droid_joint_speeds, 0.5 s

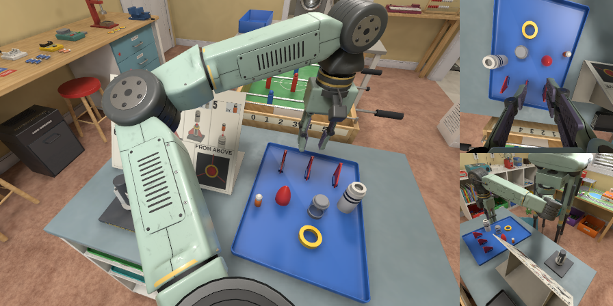R joints -34 107 69 106 67 104 106, 629 -172 209, -1 -1 -100, 7 100 -1, 36. Torso joints 558. Base. Head 3 45. Camera 237 5 550, 71 4 -71, 6 -100 0

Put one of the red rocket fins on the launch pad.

[-0.01, -0.10, 0.31, -0.29, 0.25, -0.16, 0.79, 0.70, -0.003, 0.000, 0.000, 0.000, 0.00, 0.00]
